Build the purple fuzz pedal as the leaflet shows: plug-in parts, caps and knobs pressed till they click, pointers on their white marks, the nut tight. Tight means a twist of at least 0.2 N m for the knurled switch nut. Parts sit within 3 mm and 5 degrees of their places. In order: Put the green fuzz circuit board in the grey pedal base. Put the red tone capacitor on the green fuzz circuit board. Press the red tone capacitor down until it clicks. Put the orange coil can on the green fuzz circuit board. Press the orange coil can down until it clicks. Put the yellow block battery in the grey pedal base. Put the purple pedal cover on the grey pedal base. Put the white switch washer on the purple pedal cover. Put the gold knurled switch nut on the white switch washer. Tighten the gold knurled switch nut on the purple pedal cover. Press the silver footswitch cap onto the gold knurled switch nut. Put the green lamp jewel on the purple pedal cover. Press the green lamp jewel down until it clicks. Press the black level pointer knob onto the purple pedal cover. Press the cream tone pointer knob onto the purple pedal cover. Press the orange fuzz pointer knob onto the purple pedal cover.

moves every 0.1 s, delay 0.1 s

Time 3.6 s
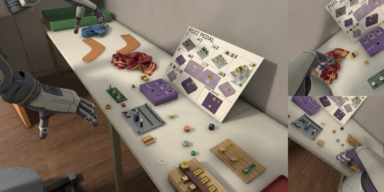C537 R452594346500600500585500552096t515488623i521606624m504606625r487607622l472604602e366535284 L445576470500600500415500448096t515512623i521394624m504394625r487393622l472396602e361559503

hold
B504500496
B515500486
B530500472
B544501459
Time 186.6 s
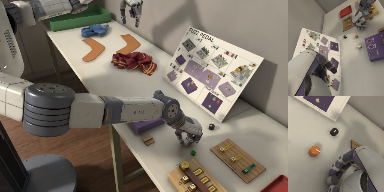C537 R538648386500600500595500530013t516532624i524560625m506562625r490541561l479540555e448572337 L486575485500600499422501563036t515488625i514418625m506456574r490460566l478461560e413568546

R459477525500484500500r500500497l500500498e490477478
R450479532500481501500
R447480534500479501500t502517494i498492497m500491496r500501497l500501498
R446480535500478501500t502519493i498491497m500490495l500501498
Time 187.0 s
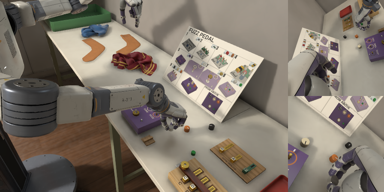C537 R520639397500600500585500552013t516533624i524560625m506562625r490541558l479540553e444564329 L485574485500600499422501563036t515488625i514418625m506456574r490460566l478461560e413568546

R445481535500478501500t502521493i498490497m500489495r500501498
R448482533500479501500l500501499e494487492
R453485530500481501500r500501499
R466498522500487500500
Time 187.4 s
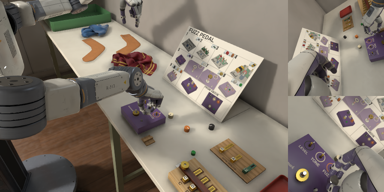C537 R499632410501600499567500574013t516533624i524560625m506562625r490542557l478542551e441560325 L485574485500600499422501563036t515488625i514418625m506456574r490460566l478461560e413568546

R479509514501492501500
R491510506501496501500
hold
hold
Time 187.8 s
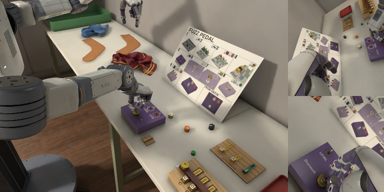C537 R493634414500600500561500579013t516533624i524560625m506562625r490542556l478542551e442561325 L486575485500600499422501563036t515488625i514418625m506456574r490460566l478461560e413568546

L499500500
R500500500
R499501501
R498501502500500499500
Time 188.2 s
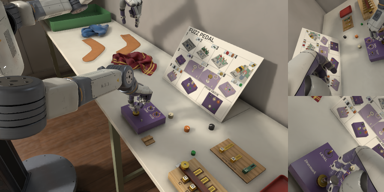C537 R493634414500600500561500579013t516533624i524560625m506562625r490542556l478542551e442561325 L485575485500600499422501563036t515488625i514418625m506456574r490460566l478461560e413568546

R497501503
R497500503500500499500
R497500503500500499500
R497501503500500498500
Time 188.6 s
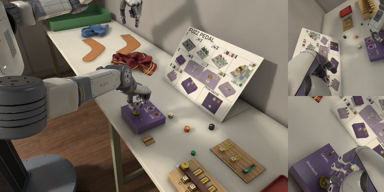C537 R492634415502600500561499579013t516533624i524560625m506562625r490542556l478542551e442561325 L485575485500600499422501563036t515488625i514418625m506456574r490460566l478461560e413568546

R497502503
R498504502t501520492r499501499
R500505500
R500505500
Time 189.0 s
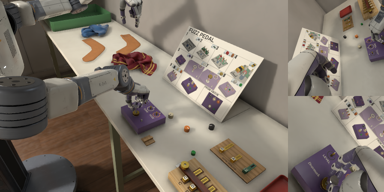C537 R491636416503600500561498579013t516533624i524560625m506562625r490543556l478542551e442562326 L485575485500600499422501563036t515488625i514418625m506456574r490460566l478461560e413568546

R500505500
R500505500
R500505500
R500505500
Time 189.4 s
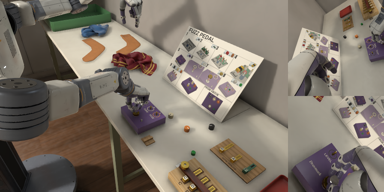C537 R491638416503600500561498579013t516533624i524560625m506562625r490543556l478542551e442563326 L485575485500600499422501563036t515488625i514418625m506456574r490460566l478461560e413568546

R500504500
R500502500
hold
hold
hold
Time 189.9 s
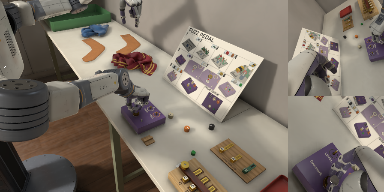C537 R492638416503600500561498579013t516533624i524559625m506562625r490543556l478542551e442563326 L485575485500600499422501563036t515488625i514418625m506456574r490460566l478461560e413568546

R500504500
R500506500
R500508500
R500510500
R500510500
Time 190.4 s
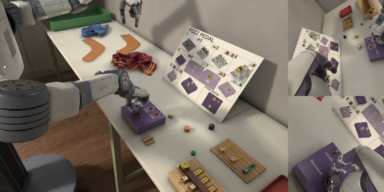C537 R492639416503600501561498579012t515533623i524558625m506561624r490543556l478542551e442564326 L485574485500600499422501563036t515488625i514418625m506456574r490460566l478461560e413568546

R500511500
R500512500
R500513500
hold
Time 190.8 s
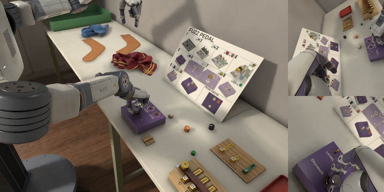C537 R492641416504600501561497579012t514532623i524557624m506560623r490543556l478542551e443565326 L485574485500600499422501563036t515488625i514418625m506456574r490460566l478461560e413568546

Rm500492498
hold
R499510499
hold
Ri498494498m500493498
R499507499t501510497i499497499m500497499
R499502499t500499500i501500500m500500501e501496502
R500493500t500497500i500502500m500502500
R500481500t500496500i500504500m500504500
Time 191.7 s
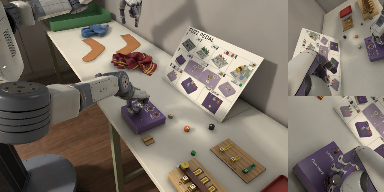C537 R492640416503600500561498579014t514530624i524558625m506561624r490543556l478542551e443564326 L485575485500600499422501563036t515488625i514418625m506456574r490460566l478461560e412568546

R499468500500501501500t500496500
R499460499500502502500i500502500
R500468500500502503500i500504500r500499504l501498502
R501484500t501499501i500505501m500502501l500499503
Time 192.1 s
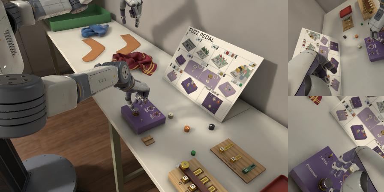C537 R491630416502600500562499578022t514527624i524562624m506565624r490543556l478542551e441559325 L485575485500600499422501563036t515488625i514418625m506456574r490460566l478461560e412568546

Rr500498507l501498506
Rm501502501r500500504l500499504
R500500500i500501500r500501503
Ri500501500m500501501r500500502l500500502 B500500501
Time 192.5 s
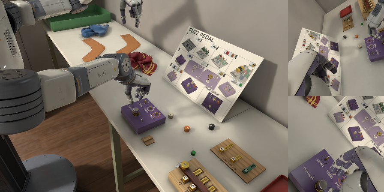C537 R492626416500600500563500578026t515525625i524567625m506567625r490541563l478540557e441557325 L485575485500600499422501563036t515488625i514418625m506456574r490460566l478461560e412568546

B500500509
Rm500501500 B500500522
Rr500499501l501500501 B500500537
B500500551
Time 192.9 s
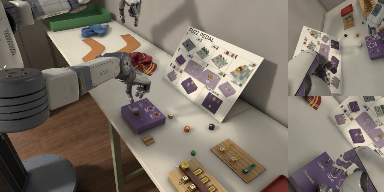C537 R492626422500600501560500580027t515525625i524567625m506568625r490541564l478539558e447557331 L483575491500600499419501559036t515488625i514418625m506456574r490460566l478461560e405568550

Rr500499501 B500500561
Rr500500501l500500501 B500500569
B500500573
B500500576
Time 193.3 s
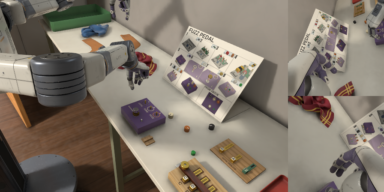C537 R490626449500600500544500590027t515525625i524567625m506568625r490540566l479539559e463557352 L468575515500600499410501543036t515488625i514418625m506456574r490460566l478461560e380568559

B500500573
B500500568
B500500560
B500500549
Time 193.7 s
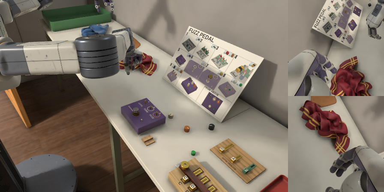C537 R481626478500600500524500597027t515525625i524567625m506568625r490540566l478539560e475557377 L446575539501600499403501524036t515488625i514418625m506456574r490460566l478461560e352568563

B500500534
B500500519
hold
hold
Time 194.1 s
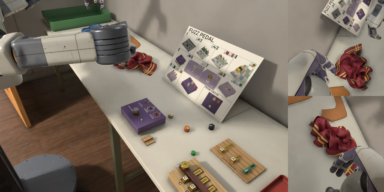C537 R476626490500600500516500599027t515525625i524567625m506568625r490540566l478539560e478557386 L436575547501600499401501515036t515488625i514418625m506456574r490460566l478461560e342568563

hold
hold
hold
R507502487500501500500i500501500
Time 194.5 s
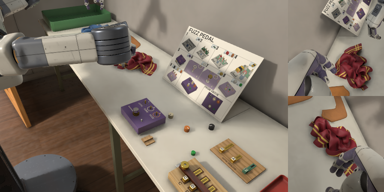C537 R476626490500600500516500599027t515525625i524567625m506568625r490540566l478539560e478557386 L436575547501600499401501515036t515488625i514418625m506456574r490460566l478461560e343568563

R516504473500503500500
R525506458500505500500
R530508450500505500500e493506454
R533509445500505500500e489506449
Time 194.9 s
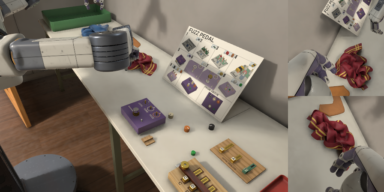C537 R483627478500600500520500598028t515525625i524568625m506568625r490540566l478539560e476560371 L436575547501600499401501515036t515488625i514418625m506456574r490460566l478461560e343568563

R534509442500506500500e486506451
R535509441500506500500
R535508441500506500500
R535509442499506500500
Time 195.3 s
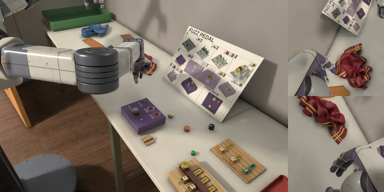C537 R497631455500600501528499596028t515525625i524568625m506568625r490540566l478539560e470563352 L436575547501600499401501515036t515488625i514418625m506456574r490460566l478461560e343568563

R535509442499506500500
R534509443500506500500
R534509442500506500500e481504474
R535509442500506500500
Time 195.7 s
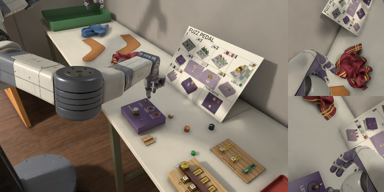C537 R511635431500600501536499593028t515525625i524568625m506568625r490540566l478539560e462567338 L436575547501600499401501515036t515488625i514418625m506456574r490460566l478461560e343568563

R535508442499506500500
R534509442499506500500
R535509441499507500500
R534509442500506500500
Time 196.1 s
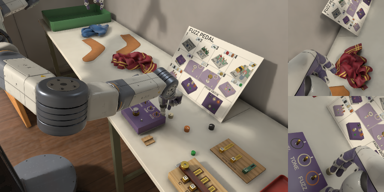C537 R523638410500600500543500590028t515525625i524568625m506568625r490540566l478539560e458568333 L436575547501600499401501515036t515488625i514418625m506456574r490460566l478461560e343568563

R535509442500506500500
R535509442500506499500
R532511446499506499500
R524517459499504500500e507503509
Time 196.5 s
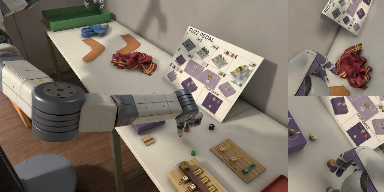C537 R539642384500600501552500586028t515525625i524568625m506568625r490540566l478539560e457570333 L436575547501600499401501515036t515488625i514418625m506456574r490460566l478461560e343568563

R515523476500503500500e510504512
R508524490
R502521496
R500512499
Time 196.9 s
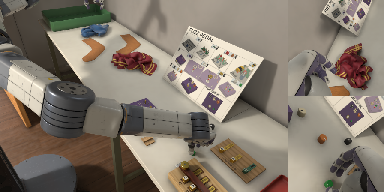C537 R544649375499600501555500584028t515525625i524568625m506568625r490540566l478539560e460572336 L436575547501600499401501515036t515488625i514418625m506456574r490460566l478461560e343568563

hold
R500500501
hold
hold
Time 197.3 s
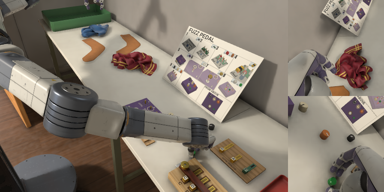C537 R544653374500600500555500584028t515525625i524568625m506568625r490540566l478539560e461573337 L436575547501600499401501515036t515488625i514418625m506456574r490460566l478461560e343568563

Rt500506500i500495500m500495500
hold
Rt500506500i500495500m500495500
Rt500505500i500495500m500495500
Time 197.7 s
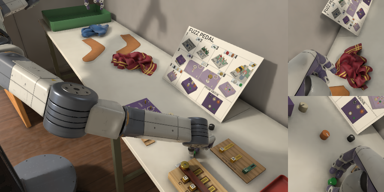C537 R544653374500600500555500584017t515531625i524564625m506563625r490540566l478539560e461573337 L436575547501600499401501515036t515488625i514418625m506456574r490460566l478461560e343568563

Rt500505500i500495500m500495500
Rt500505500i500494500m500495500
Rt500501500i500494500m500500499
Ri500494500
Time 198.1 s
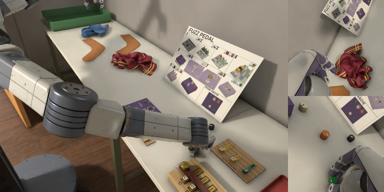C537 R544652374500600500555500584010t515534625i524558626m506560626r490540566l478539560e461573337 L436575547501600499401501515036t515488625i514418625m506456574r490460566l478461560e343568563

Rt500508498i499498499m500496499
Rt502517494i498495497m500492498r500500497l500500498
Rt502520493i498494497m499491497l501500497
Rt502518494r500500497
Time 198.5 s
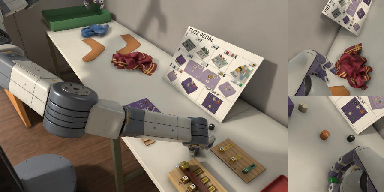C537 R544652374500600500555500584007t515536624i524557625m506560626r490540564l478539558e460573337 L436575547501600499401501515036t515488625i514418625m506456574r490460566l478461560e343568563

R498494501t501516494i498492497m499491496r500500497l501501497
R495483503500502500500
R485477509499506500500r500500497l500500498
R469479519499512500500t501515495r500501497l500500498
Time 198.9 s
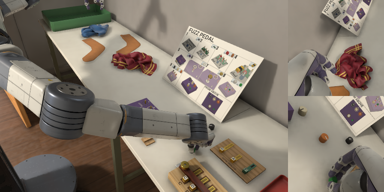C537 R542647376500600500558500582006t515537624i523557625m506560626r490540561l479540555e457571333 L436575547500600499401501515036t515488625i514418625m506456574r490460566l478461560e343568563

R456484527500516500500t501516494m500490495l500500498
R452486531501518500500t501519493i499491496m500489495r500501497l500501498
R453487532501519500500t501521492i498490496m500488495l500501498
R452487533500519500500t502522491i498490496m500488494r500501498
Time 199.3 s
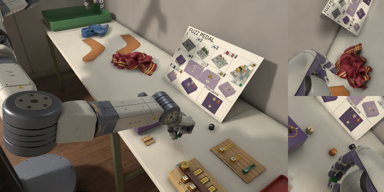C537 R524641387500600500575500566006t515537624i524556625m506559625r490541557l478541552e445570321 L436575547501600499401501515036t515488625i514418625m506456574r490460566l478461560e343568563

R451487532500519501500l500501499
R450487532500520501500t501522491r500501499e492503495
R453489530500519500500
R465499523501514500500
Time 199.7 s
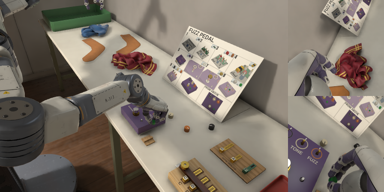C537 R504636400500600499590500543006t516537624i524556625m506559625r490542556l478542551e441570319 L436575547500600499401501515036t515488625i514418625m506456574r490460566l478461560e343568563

R479510515501509500500
R490512507
hold
R500501500500500501500
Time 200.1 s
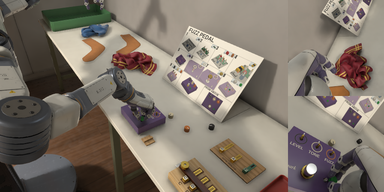C537 R498639404501600500593499536006t516537624i524556625m506559625r490542556l478542551e443570320 L436575547501600499401501515036t515488625i514418625m506456574r490460566l478461560e343568563

R500500500
hold
R500500501
R500501503i498491497m499487494
R500501505
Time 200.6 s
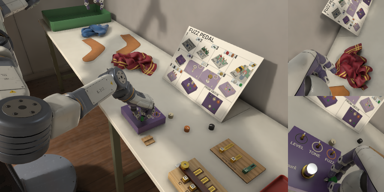C537 R498639404500600500593500536006t516537624i524556625m506559625r490542556l478542551e444570320 L436575547501600499401501515036t515488625i514418625m506456574r490460566l478461560e343568563

R499501505
R499501504
R499503502
R500504501t500521492m500487493
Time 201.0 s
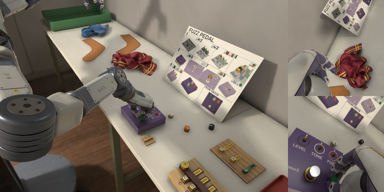C537 R498639406500600500593500536006t516537624i524556625m506559625r490542556l478542551e445570322 L436575547501600499401501515036t515488625i514418625m506456574r490460566l478461560e343568563

R500505500
R500505500
R500504500
R500504500
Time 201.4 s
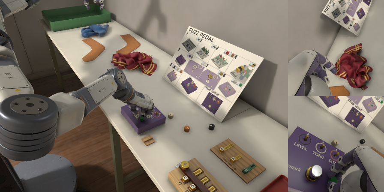C537 R498641406500600500593500536006t515536624i524556625m507559625r490542556l478542551e446570322 L436575547501600499401501515036t515488625i514418625m506456574r490460566l478461560e343568563

R500504500
R500504500
hold
hold
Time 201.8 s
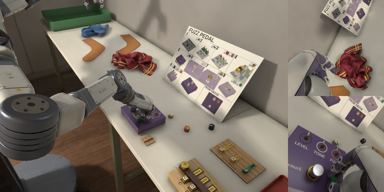C537 R497642406500600500593500536006t515536624i524555625m507559624r490542556l478542551e446570322 L436575547501600499401501515036t515488625i514418625m506456574r490460566l478461560e343568563

R500501500t500518493i499494497m499490495
R500500500t500507498i499498499m500496498
Rt500499500i500501500m500501500
Rt500497500i500503500m500503500
Rt500496500i500505500m500505500
R500499500t500494499i500507500m500506500r500498503l500500502
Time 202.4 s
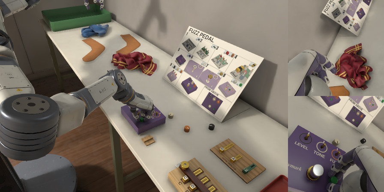C537 R497642406500600500593500536013t515533625i524559625m507562624r490542556l478542551e446570322 L436575547501600499401501515036t515488625i514418625m506456574r490460566l478461560e343568563

R500493500t500496500m500504501r500498506l501498505
R501488500t500498500m500500501r500498506l500499503
R505489501r500500503l501498505
R510493502r500500502
